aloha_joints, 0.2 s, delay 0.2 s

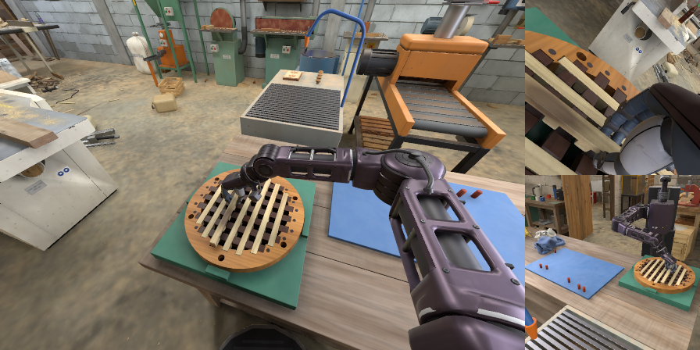R joints 87 22 -99 95 86 -41 2, 483 93 83, 0 4 -100, 30 95 4, 12, tips 12 27 105, 20 51 106, 5 52 105, -9 36 47, -18 35 43. Torso joints 591. Base. Camera 133 0 536, 71 1 -70, 2 -100 0
[1.520, 0.375, -1.724, 1.661, 1.496, -0.722, 0.038, 0.14, 0.012, 0.027, 0.105, 0.020, 0.051, 0.106, 0.005, 0.052, 0.105, -0.009, 0.036, 0.047, -0.018, 0.035, 0.043, 0.591, 0.000, 0.000, 0.000]

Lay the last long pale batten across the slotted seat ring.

[1.518, 0.372, -1.730, 1.666, 1.473, -0.718, 0.070, 0.00, 0.013, 0.039, 0.101, 0.019, 0.044, 0.104, 0.005, 0.047, 0.104, -0.009, 0.036, 0.047, -0.018, 0.036, 0.043, 0.591, 0.000, 0.000, 0.000]
